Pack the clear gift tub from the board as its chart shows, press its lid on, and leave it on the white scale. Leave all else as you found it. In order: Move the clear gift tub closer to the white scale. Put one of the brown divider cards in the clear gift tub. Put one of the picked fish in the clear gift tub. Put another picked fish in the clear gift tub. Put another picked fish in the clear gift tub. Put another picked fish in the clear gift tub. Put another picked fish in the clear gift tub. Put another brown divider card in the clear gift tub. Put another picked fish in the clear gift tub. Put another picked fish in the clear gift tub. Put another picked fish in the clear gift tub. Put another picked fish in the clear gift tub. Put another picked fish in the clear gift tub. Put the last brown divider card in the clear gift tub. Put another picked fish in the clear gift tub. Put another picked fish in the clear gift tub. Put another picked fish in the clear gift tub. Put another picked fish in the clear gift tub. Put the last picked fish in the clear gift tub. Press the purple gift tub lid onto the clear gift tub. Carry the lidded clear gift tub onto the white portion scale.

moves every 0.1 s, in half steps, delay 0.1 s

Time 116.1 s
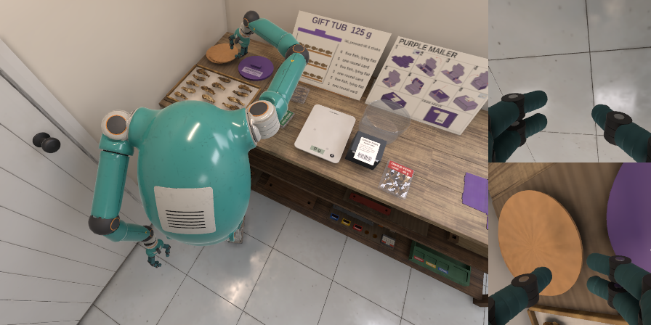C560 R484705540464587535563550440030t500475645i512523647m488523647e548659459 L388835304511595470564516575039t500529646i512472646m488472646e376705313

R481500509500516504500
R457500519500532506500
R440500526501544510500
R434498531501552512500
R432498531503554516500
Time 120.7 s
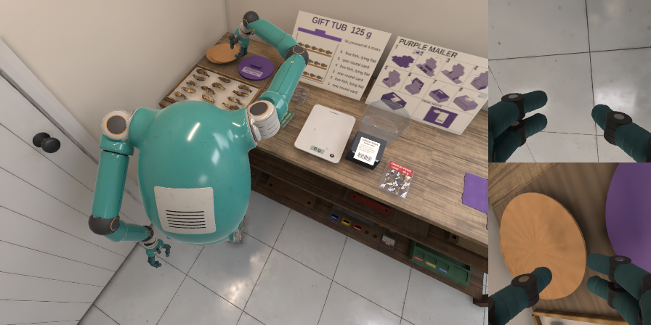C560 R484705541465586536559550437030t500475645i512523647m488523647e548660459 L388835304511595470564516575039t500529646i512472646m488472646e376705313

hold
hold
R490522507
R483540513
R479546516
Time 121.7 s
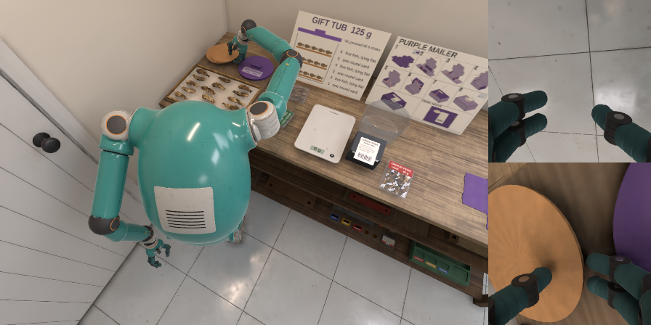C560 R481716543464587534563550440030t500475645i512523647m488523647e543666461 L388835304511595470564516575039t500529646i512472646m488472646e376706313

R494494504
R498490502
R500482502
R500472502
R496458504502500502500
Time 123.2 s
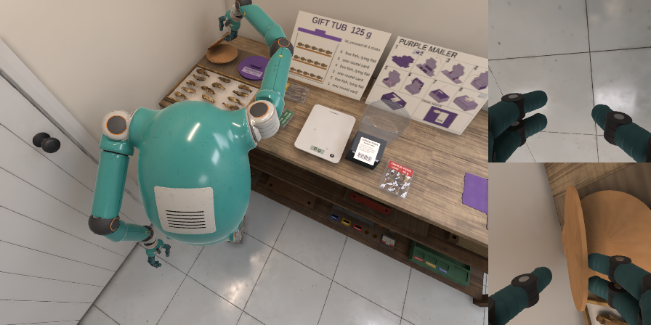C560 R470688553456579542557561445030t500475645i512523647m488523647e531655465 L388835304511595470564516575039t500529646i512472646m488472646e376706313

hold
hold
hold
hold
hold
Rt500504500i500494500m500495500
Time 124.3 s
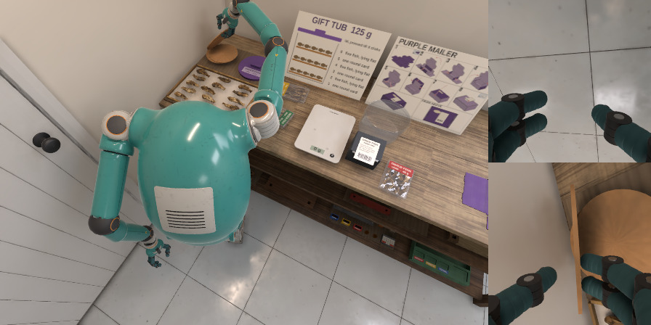C560 R468687555456579542557561446019t500480645i512516647m488517647e527654465 L388835304511595470564516575039t500529646i512472646m488472646e376706313

Rt500504501i500494500m500495500
Rt500504501i500494500m500495500
Rt500505500i500494500m500495500
Rt500506500i500494500m500494500
Rt500506500m500494500
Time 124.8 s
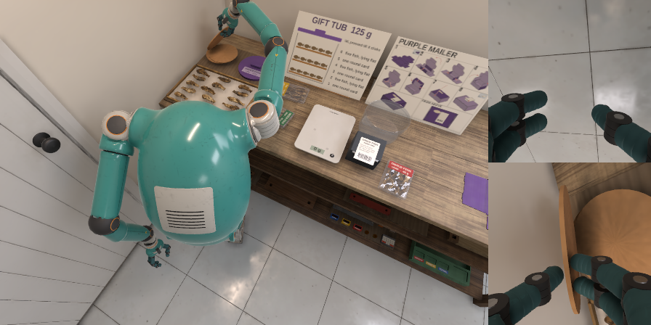C560 R468687555456579542557561446005t500487646i512508647m488510647e527654465 L388835304511595470564516575039t500529646i512472646m488472646e376706313

Rt500506500m500495500
Rt500503498i500496498m500498498
Rt500507496i500492496m500495497
Rt500510494i500489494m500492495
Ri500491495
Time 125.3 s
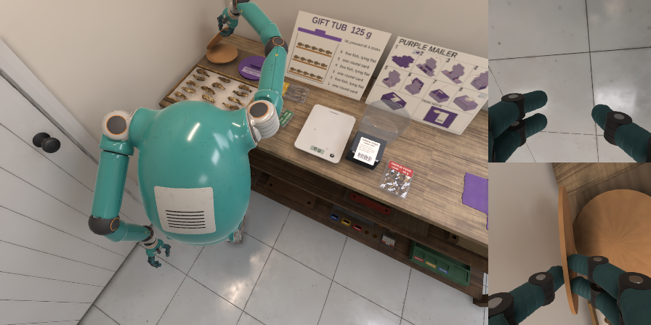C560 R468687555456579542557561446000t500489646i512506647m488508647e527654465 L388835304511595470564516575039t500529646i512472646m488472646e376706313

Rt500511495i500491496m500492496
Rm500492497
hold
R500496500
R502478500
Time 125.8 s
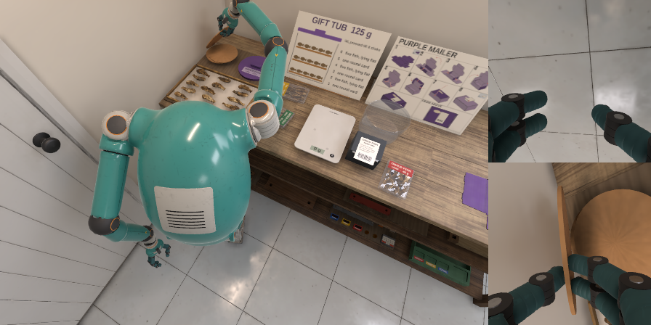C560 R468687555456579542557561446000t500490645i512506647m488507646e527654465 L388835304511595470564516575039t500529646i512472646m488472646e376706313

R504452498500502500500
R519442485500510500500
R547450461500524498500
R574466441498536498500
R585476430498542500500
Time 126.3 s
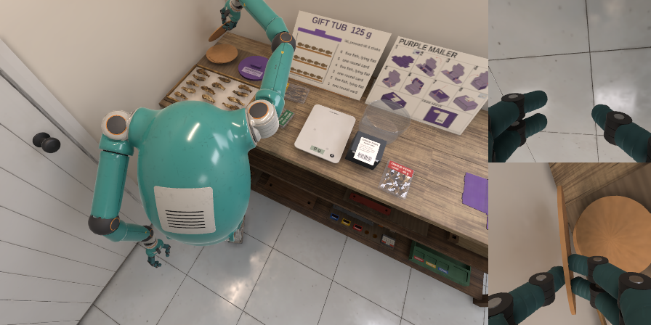C560 R473676552460579546553561441000t500490645i512506647m488507646e534648463 L388835304511595470564516575039t500529646i512472646m488472646e375705313

R587482426500544500500
R587484424500546500500
R587484424500546500500
R587484424500546500500
R587484424500546500500e558476436
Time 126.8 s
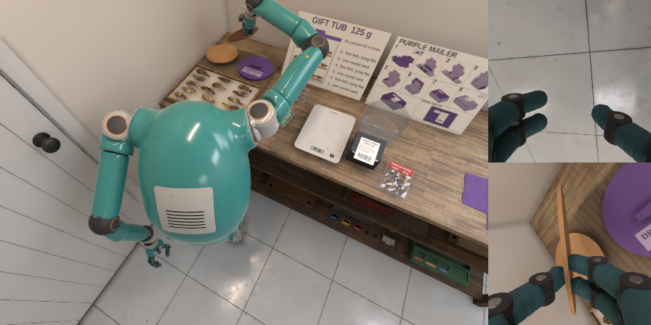C560 R497671532482579559524562425000t500490645i512506647m488507646e560642447 L388835304511595470564516575039t500529646i512472646m488472646e376705313

R587486424498546500500
R587486424498546500500
R589490425500546500500
R589492427500546500500
R589496429500546500500
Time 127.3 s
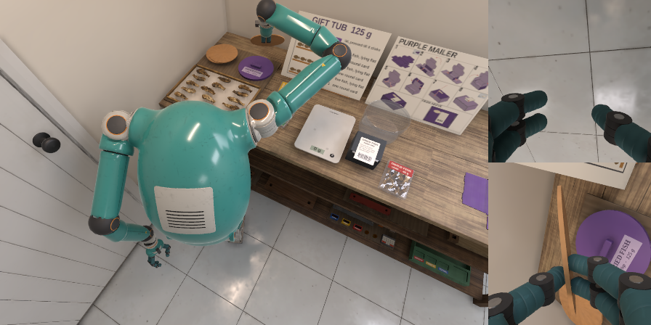C560 R524667510510578562487563423000t500490645i512506647m488507646e574638430 L388835304511595470564516575039t500529646i512472646m488472646e376705313

R591498431500546498500
R591500431498546498500
R591502431498546498500
R591504433500546500500
R594504435500546500500
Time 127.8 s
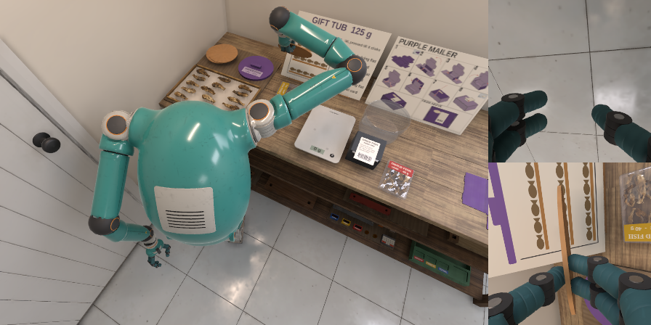C560 R550667491535577553457563436000t500490645i512506647m488507646e583638414 L388835304511595470564516575039t500529646i512472646m488472646e376705313

R596504435500548498500
R596504437500546498500
R596504437500546498500
R596504437500546498500
R594504437500546498500
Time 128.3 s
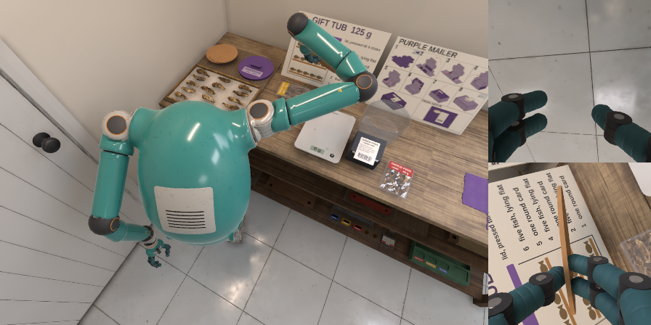C560 R576668473555577533434564460000t500490645i512506647m488507646e588641398 L388835304511595470564516575039t500529646i512472646m488472646e376705313

R594504437500546498500
R596504437500546498500e505512456
R596504435500546498500
R593504433500546498500
R593504433498546498500
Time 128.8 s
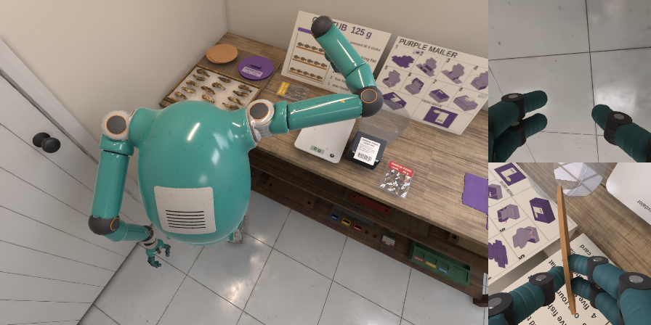C560 R603669456564576508424565492000t500490645i512506647m488507646e589643384 L388835304511595470564517575039t500529646i512472646m488472646e376705313

R593504433500546498500e494490470
R593504433500546498500e490478471
R591504433500544498500e488472479
R580504442500540496500e489472487
R559502456500530494500e490474497
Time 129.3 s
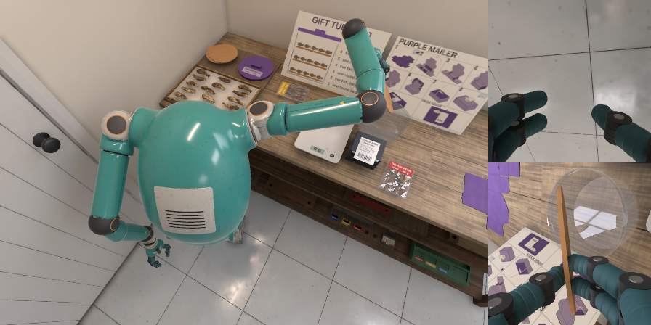C560 R628670437562576480428565523000t500490645i512506647m488507646e588639376 L388835304511595470564516575039t500529646i512472646m488472646e376705313

R536502473500518496500
R515500489
hold
hold
hold
R504524494
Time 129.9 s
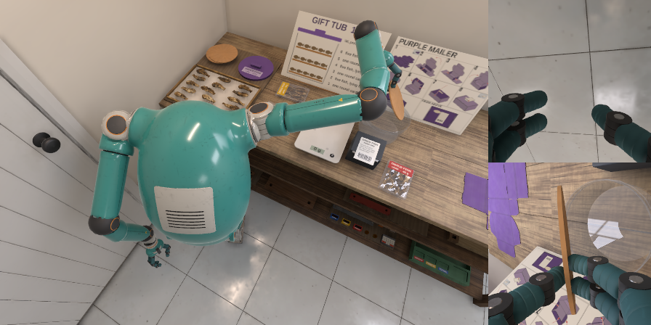C560 R635671432561574473432567531000t500490645i512506647m488507646e586636375 L388835304511595470564516575039t500529646i512472646m488472646e376706313

R509550487
R511560487
R511562489
R511562491
R514560493500500500500
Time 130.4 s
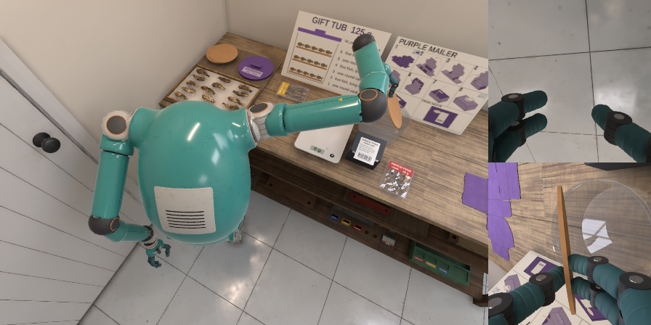C560 R637682430561574472433567531000t500490645i512506647m488507646e586635373 L388835304511595470564517575039t500529646i512472646m488472646e376705313

R512552495
R508544497
R506536498
R504530498
R502518498
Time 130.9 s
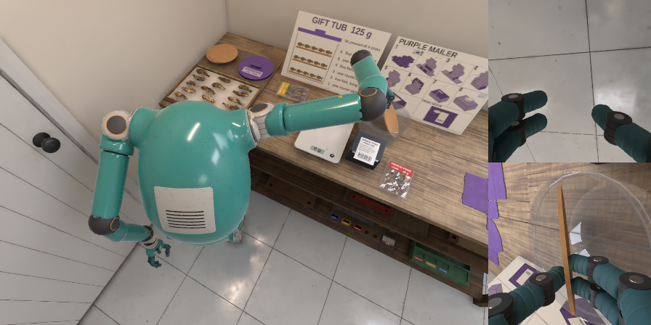C560 R639695429561574472433567531000t500490645i512506647m488507646e586636374 L388835304511595470564516575039t500529646i512472646m488472646e376705313

hold
hold
hold
Rt500505498i500495498m500496498
R500498500t500501500i500499500m500499500
R498496502t500498500i500502500m500502500
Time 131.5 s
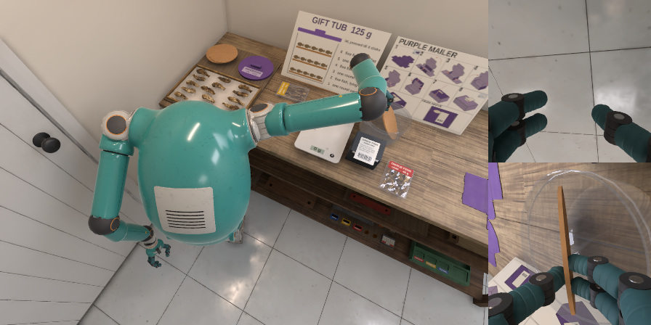C560 R640698428561574472433567531000t500490645i512506647m488507646e586636375 L388835304511595470564516575039t500529646i512472646m488472646e376705313

R494492502500500502500t500497500i500503500m500503500e502506496
R484480507507500516500t500496500i500504500m500504500e501506488
R477466512514500531500t500492500i500510500m500509500e499504482
R469458514519500541500t500485500i500518500m500516500
R459456519519498543500t500485500i500519500m500518500
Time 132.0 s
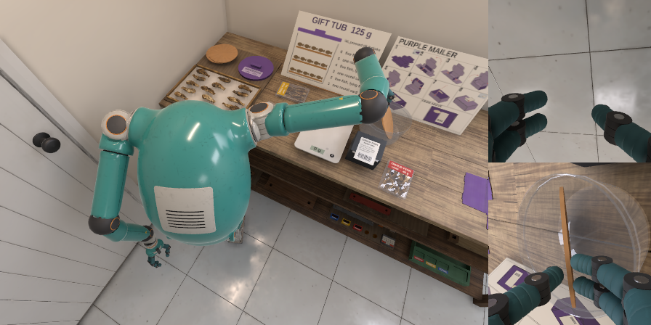C560 R637694430552582476425557534009t500485646i512510647m488512647e586636372 L388835304511595470564517575039t500529646i512472646m488472646e376705313

R432470527510490533500
R406488535502480522500
R391498540495476514500m500503500e505506512
R385502542495474512500e508510522
R385508542495474512500e508508529
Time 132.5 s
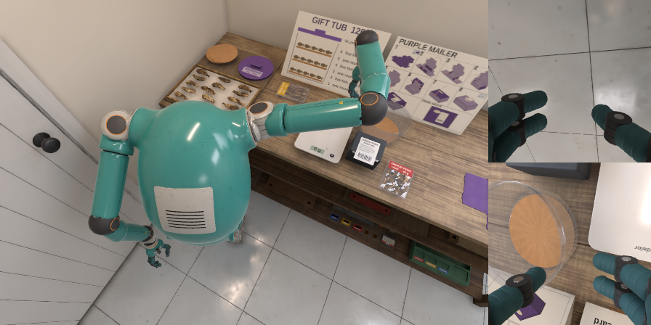C560 R615688437530594487409533527042t500470646i512529647m488529647e586637372 L388835304511595470564516575039t500529646i512472646m488472646e376705313

R381512543495472512500e509508537
R379514543495472512500
R381514543497472512500
R381514543497472512500
R379516543497472512500
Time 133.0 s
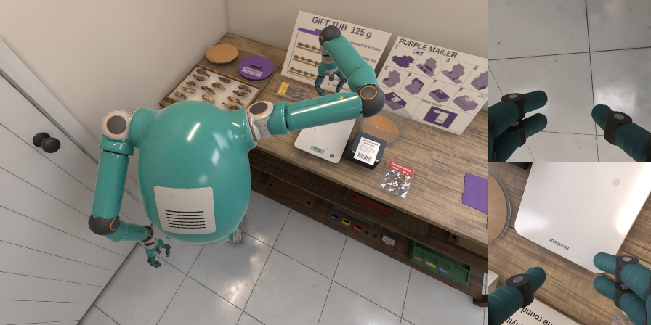C560 R586690448524596489403525503042t500470646i512529647m488529647e588639383 L388835304511595470564516575039t500529646i512472646m488472646e376706313

R379516543497472512500
R381514543497472512500
R381514543499472510500
R381514543499472510500e477516602
R379514543499470512500e469512600
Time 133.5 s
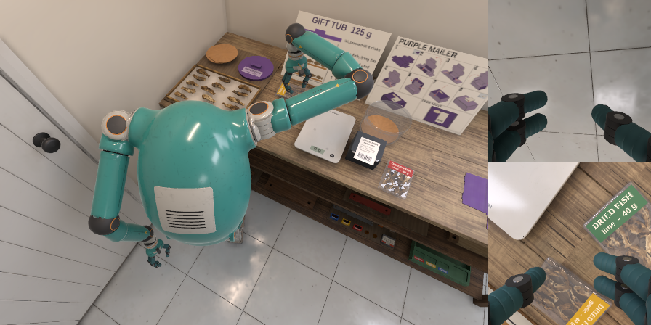C560 R550695460517598492404514474042t500470646i512529647m488529647e587644407 L388835304511595470564517575039t500529646i512472646m488472646e376705313

R379514543501470512500e459514601
R381516543501472510500e451520602
R379516543501472510500e441520600
R381516543501470510500e436516591
R381514543503470510500
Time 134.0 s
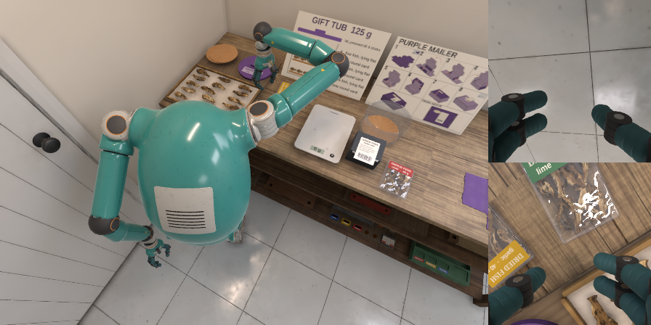C560 R517699471509599495414505449042t500470646i512529647m488529647e574648435 L388835304511595470564517575039t500529646i512472646m488472646e375705313

R381514543503472510500
R381516543503472510500
R379516543503470510500
R379514543505470510500
R381514541505470508500
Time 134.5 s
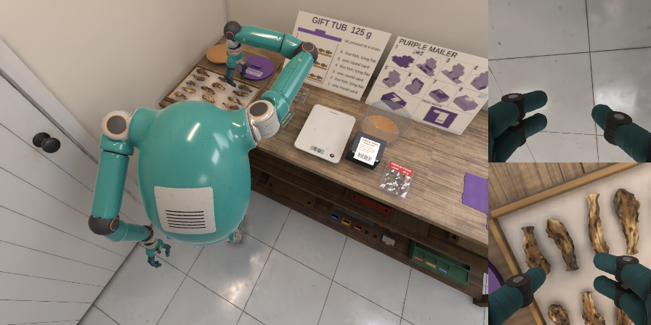C560 R484703483502600498431499427042t500470646i512529647m488529647e551653456 L388835304511595470564517575039t500529646i512472646m488472646e375706313

R381514543505470508500
R379516543507472510500e400504531
R381514543507472510500e397504523
R385514542507472508500
R391514540507472508500
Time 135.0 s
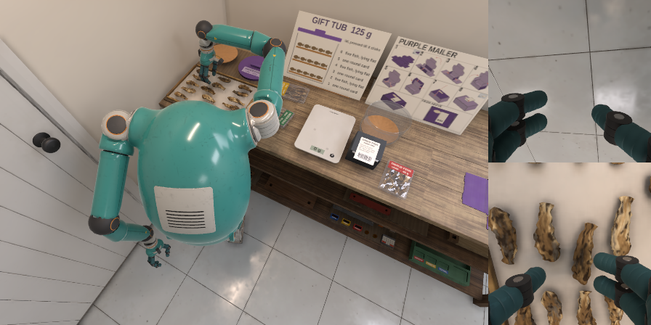C560 R451707494495600501453498411042t500470646i512529647m488529647e523656466 L388835304511595470564517575039t500529646i512472646m488472646e375705313

R414510532506478506500
R443506522504486504500
R473502512504494504500
hold
hold
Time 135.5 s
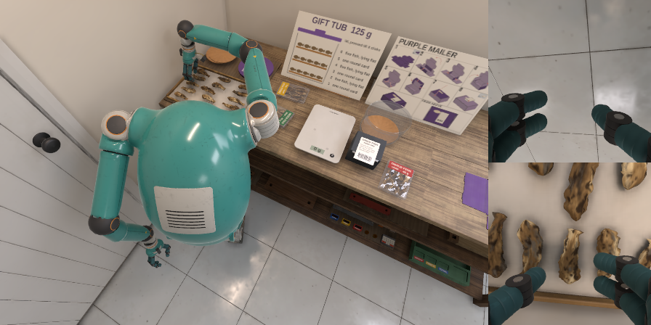C560 R431709500491600503469500405042t500470646i512529647m488529647e503658467 L388835304511595470564516575039t500529646i512472646m488472646e376706313

hold
R488516507492502503500t500501500i500499500
R477532512486502505500t500504499i500496499m500497499
R477540510486502505500t500503500i500497500m500497500
R484536507490502503500t500504499i500496499m500496499
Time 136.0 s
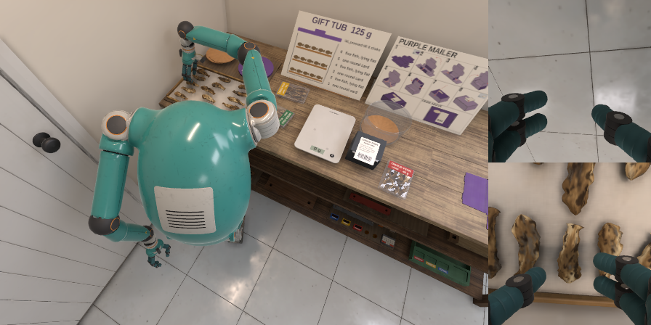C560 R428712502488599498469495405041t500471646i512529647m488529647e500661467 L388835304511595470564517575039t500529646i512472646m488472646e376706313

R492534505496502502500t500501500i500499500m500499500
R496528502t500499500
R500526500t500499500i500501500
R500524498
R500514500
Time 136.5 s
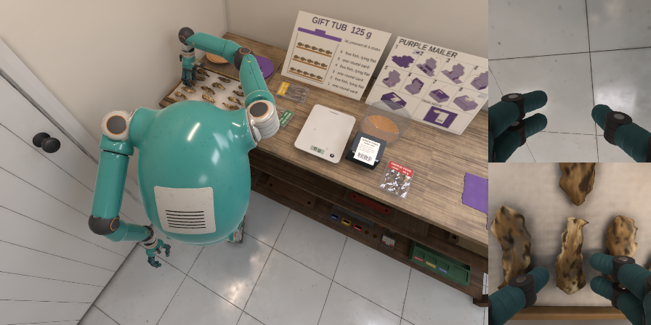C560 R426721503487599494468490406036t500473645i512526646m488526646e497666466 L388835304511595470564516575039t500529646i512472646m488472646e376705313

hold
R500506500498500500500t500499501
hold
hold
R500504498t500502501i500496500m500497500
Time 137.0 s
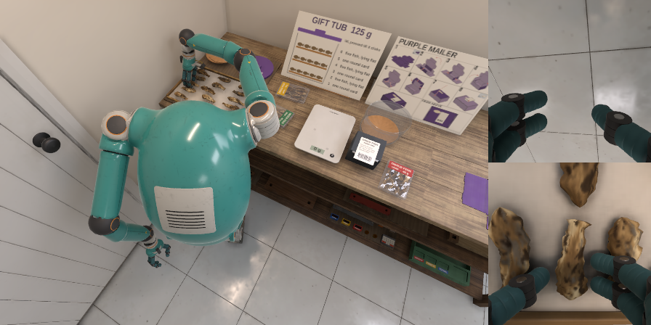C560 R426722503487599494467490406035t500474645i512527646m488526646e497666466 L388835304511595470564516575039t500529646i512472646m488472646e376705313

Rt500504500i500495500m500496500
Rt500504500
R500500498t500505500i500495500m500496500
R500476498t500505500i500495500m500496500
R504450498t500505500i500495500
R529438492500504498500t500505500i500495500m500496500
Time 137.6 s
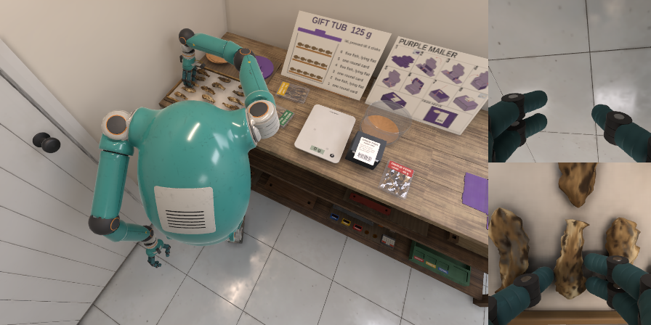C560 R426720502487599494468490406025t500478645i512520646m488521646e497665466 L388835304511595470564517575039t500529646i512472646m488472646e376706313

R563444481500508496500t500505500i500495500m500496500
R592462471502510494500t500505500i500495500
R612480464502512494500t500505500i500495500m500496500
R621490459502512494500t500505500i500495500m500496500
R621490459502512494500t500505500i500495500
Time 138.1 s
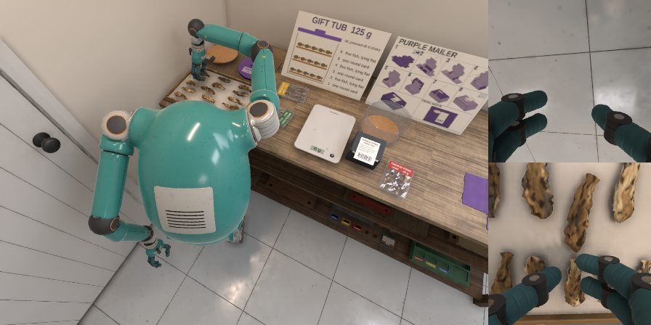C560 R445708497490599497460493408013t500485645i512513647m488516646e517659467 L388835304511595470564516575039t500529646i512472646m488472646e376705313

R621490459501514492500t500505500i500495500m500496500
R622490461501514492500t500505500i500495500m500496500
R622490461502514494500t500505500i500495500m500496500
R622490461502512494500t500504500m500496500
R622490461501512492500m500496500
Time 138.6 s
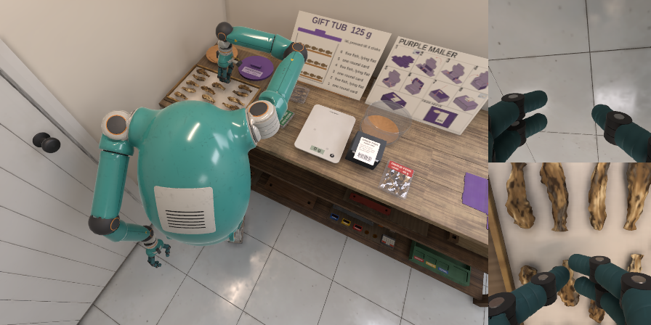C560 R478705487495600501449499414000t500492645i512506647m488511646e549656458 L388835304511595470564516575039t500529646i512472646m488472646e376705313

R620488461501514492500m500496500
R620488461502514494500m500496500
R619490459502512494500t500502499i500498499m500500499e583476404
R620490461504512494500t500505498i500495498m500498499e573470397
R622490461504514494500t500508496i500493497m500496498
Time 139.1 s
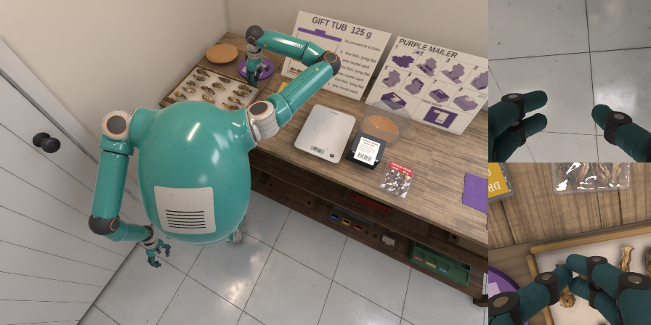C560 R511702476501600504439504421000t500494646i512505647m488506646e574652436 L388835304511595470564516575039t500529646i512472646m488472646e376706313

R620488461504514494500t500509496i500493497m500495498
R620490461504514494500t500502499i500498499m500499500
R620490461504512494500i500498499m500501500
R622490461504512494500
R622488461506514496500
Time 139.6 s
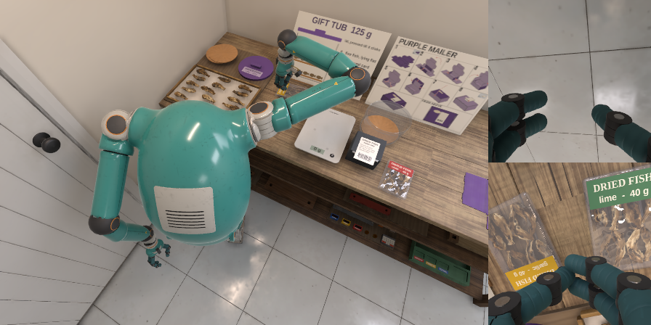C560 R544700466507599508430511429000t500496645i512504646m488506646e588644405 L388835304511595470564516575039t500529646i512472646m488472646e376705313

R620488461506514496500e496474394
R620488461506514494500m500499500e491482404
R620490461506512494500e486484417
R624490461506512494500e485484427
R622490461506514494500e484486439
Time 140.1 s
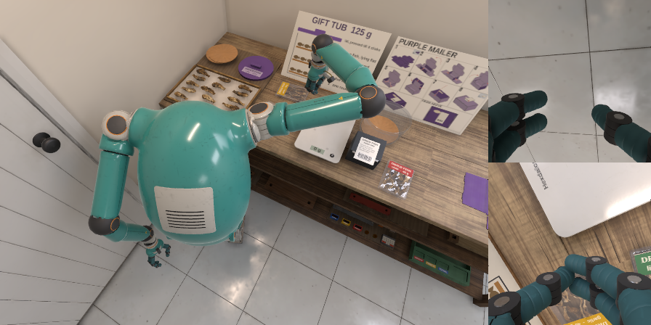C560 R577697456513598512422517439000t500496645i512504646m488506646e587637377 L388835304511595470564516575039t500529646i512472646m488472646e376706313

R620490461506514496500e484490449
R620490461506512496500e487496461
R622490461508512493500e490498469
R621494459508514493500e494502478
R621498459506514494500e497504486
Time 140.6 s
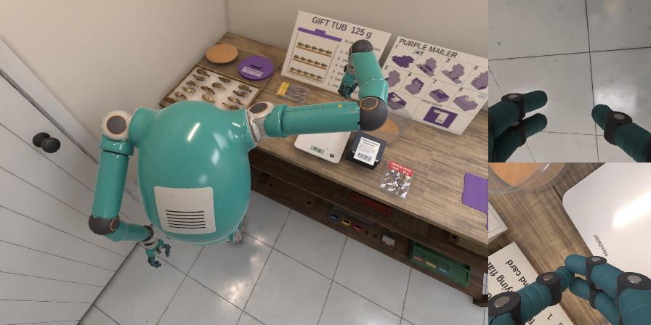C560 R610694446518597516417524450000t500496645i512504646m488506646e583635364 L388835304511595470564516575039t500529646i512472646m488472646e376706313

R620500461506512496500e502506500
R618502464508512495500e507510508
R610502466508512493500e509512513
R584502474506510496500
R557500482504506496500
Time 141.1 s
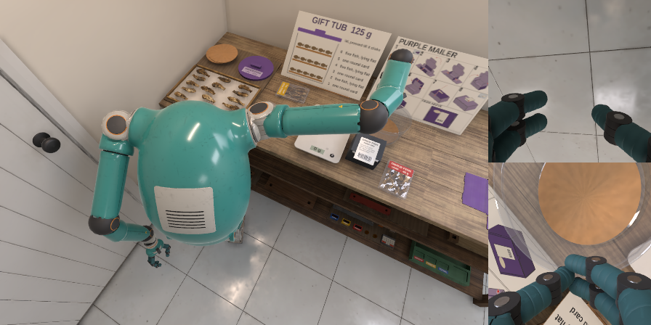C560 R642694436524595519412529462000t500496645i512504646m488506646e584637364 L388835304511595470564516575039t500529646i512472646m488472646e376706313

R529500492
R510500497500502498500
R500500500
hold
R494500502
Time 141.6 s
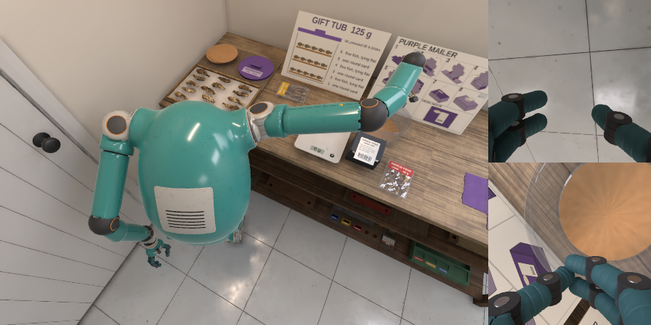C560 R650694433526595520412531465000t500496645i512504646m488506646e585638366 L388835304511595470564517575039t500529646i512472646m488472646e376705313

R469504510498496502500t500495500i500504500m500505500
R437506523496492502500t500483501i500515501m500515501
R406506537496490504500t500480501i500517500m500521501e493494484
R385508546494488504500t500479501i500521500m500518501e495496490
R377510547494488504500t500487500e498494498
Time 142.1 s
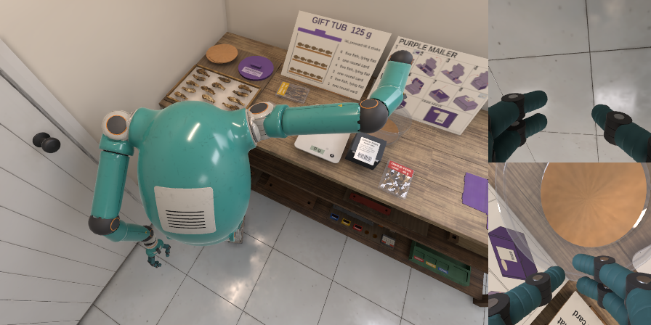C560 R638695438524595519413529461015t500483646i512514647m488517647e584636364 L388835304511595470564516575039t500529646i512472646m488472646e376705313

R373510543494486506500m500505500e500494504
R372510537494486506500e501496508
R370510531494486506500e503498512
R370510527494486506500e507504518
R369508525495486508500
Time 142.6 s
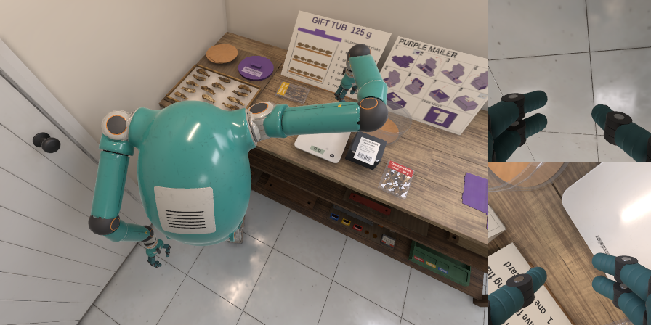C560 R603698448518597517418524449040t500471646i512528646m488528647e584635365 L388835304511595470564516575039t500529646i512472646m488472646e376706313

R371510525495486508500
R371510525494486506500
R369510525496486506500
R369510525496486506500
R369510525496486506500
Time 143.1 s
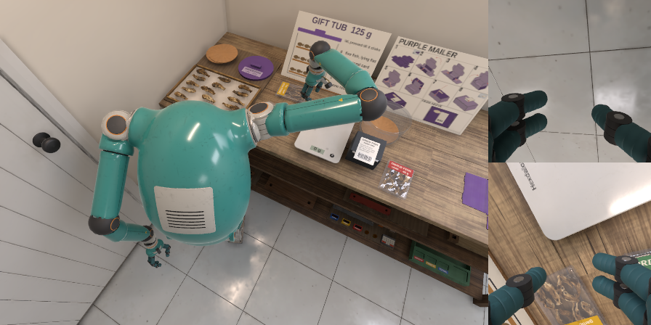C560 R571700454512598514423518438040t500470646i512528646m488528647e587636377 L388835304511595470564516575039t500529646i512472646m488472646e376706313

R369510523495486508500
R369510523495486508500
R369510523496486506500e487534629
R371510523498486506500
R369508523498486506500
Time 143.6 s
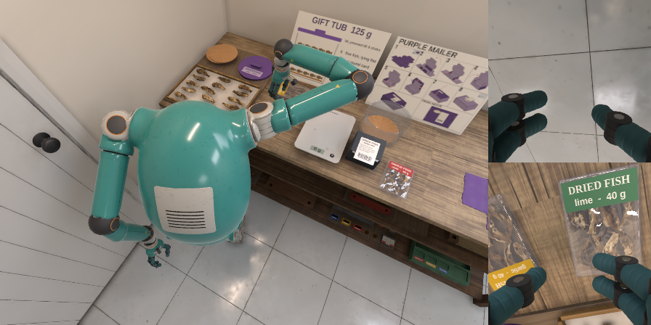C560 R532703461504599511432511428040t500470646i512528646m488528647e587644407 L388835304511595470564517575039t500529646i512472646m488472646e376706313

R369510523496486506500
R369510523496486506500
R369510523498486506500e416520614
R369510521499486508500
R369510523499486508500
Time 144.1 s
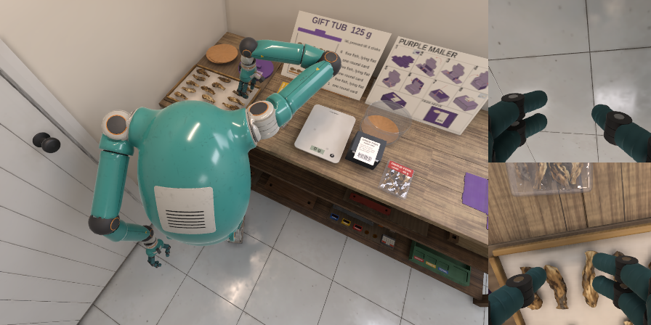C560 R496706466498600509441506419040t500470646i512528646m488528647e569652442 L388835304511595470564517575039t500529646i512472646m488472646e376706313

R371510523498486506500
R373510523498486506500
R381510523499486508500e401510549
R405508519500490506500
R437504513502494504500
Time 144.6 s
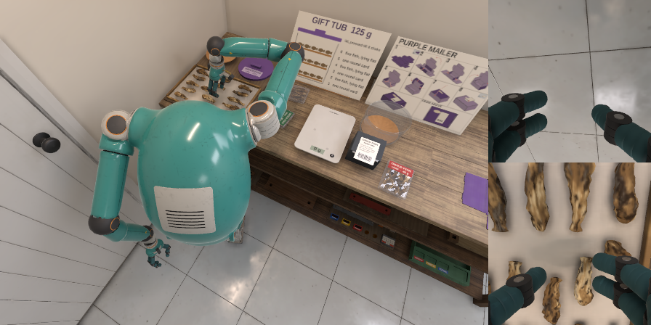C560 R462708472491599505452500412040t500470646i512528646m488528647e541657462 L388835304511595470564517575039t500529646i512472646m488472646e375705313

R468502506500496504500
hold
R500500500
hold
R498502500m500501500
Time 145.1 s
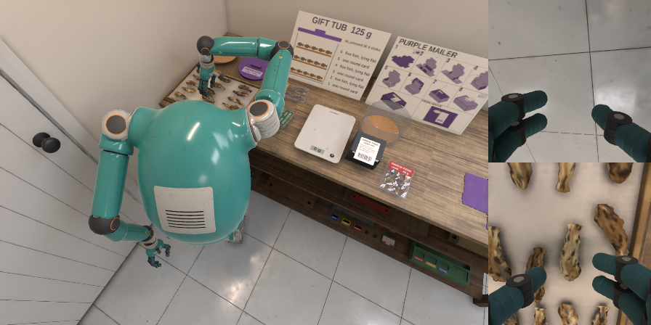C560 R453709474489599505455500411040t500470646i512528646m488528647e533658464 L388835304511595470564517575039t500529646i512472646m488472646e376705313

R490516503500502500500
R480532505
R478538504500502500500
R482538503502502500500
R492534501
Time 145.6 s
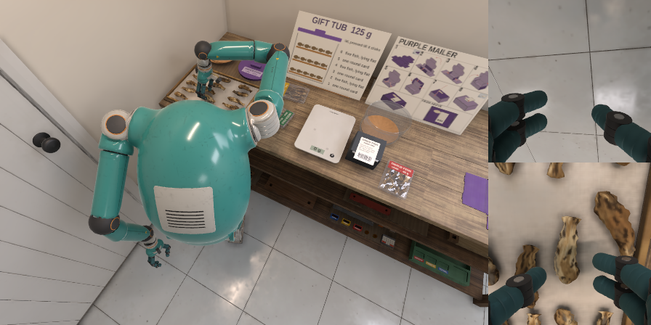C560 R449715475489599505454500411041t500470646i512528646m488529647e530661465 L388835304511595470564517575039t500529646i512472646m488472646e376705313

R498530500500502500500
R500526500
R500522500
R500512500
R500504500
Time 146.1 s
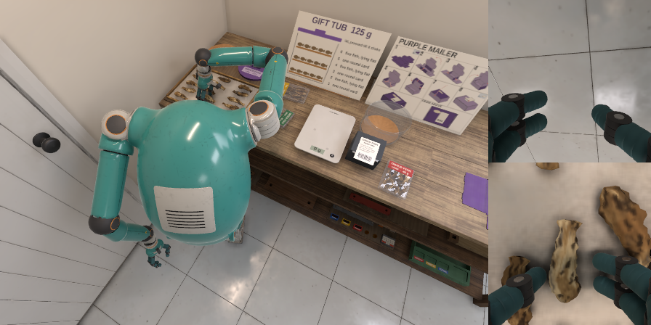C560 R448722475489599506453500412041t500470646i512528646m488529647e529665465 L388835304511595470564516575039t500529646i512472646m488472646e376705313

hold
Ri500501501
Rt500505500i500497501m500495500
Ri500496501
R500500502t500505500i500496500m500494500
Rt500505500i500495500m500494500
Rt500505500i500494500m500494500
